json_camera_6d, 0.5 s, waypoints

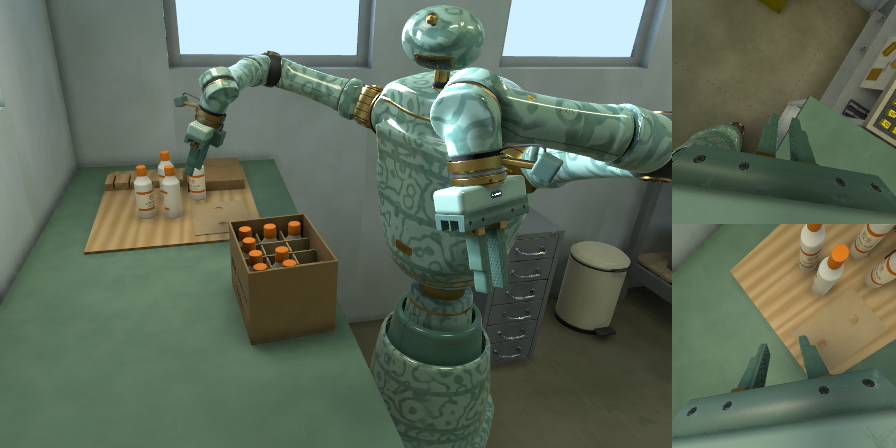R -346 -139 1239, -39 82 42, 16 -39 91, 42. L 190 68 626, 16 98 15, -84 22 -50, 16. Base. Camera 617, 4 -90 -43
{"right": {"position": [-0.346, -0.139, 1.239], "rotation": [-0.907, -0.421, -0.024, 0.156, -0.388, 0.908], "gripper": 0.042}, "left": {"position": [0.190, 0.068, 0.626], "rotation": [0.520, 0.041, -0.853, -0.838, 0.216, -0.501], "gripper": 0.016}, "base": [0.000, 0.000, 0.000]}

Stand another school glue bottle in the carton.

{"right": {"position": [-0.419, -0.185, 1.322], "rotation": [-0.903, -0.406, 0.138, 0.306, -0.385, 0.871], "gripper": 0.043}, "left": {"position": [0.191, 0.069, 0.626], "rotation": [0.520, 0.040, -0.853, -0.838, 0.216, -0.501], "gripper": 0.016}, "base": [0.000, 0.000, 0.000]}
